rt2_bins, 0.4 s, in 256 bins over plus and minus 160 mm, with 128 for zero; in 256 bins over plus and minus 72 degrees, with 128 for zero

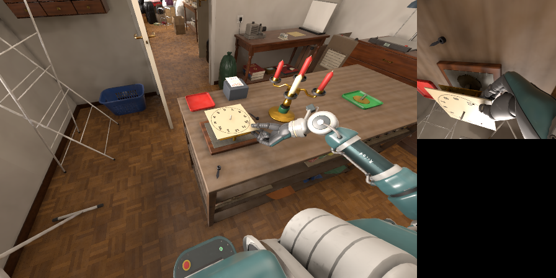R 439 -347 939, 72 69 -5, -4 -3 -100, 0, tips 15 38 125, 24 53 126, 6 53 125, -10 40 66, -21 39 60. Base. Head -20 50. Camera 121 -32 1353, 60 -22 -77, -34 -94 0

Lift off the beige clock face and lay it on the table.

0 128 128 128 128 128 128 255 136 167 98 122 107 116 126 111 115 129 128 125 128 128 125 128 128 128 128 128
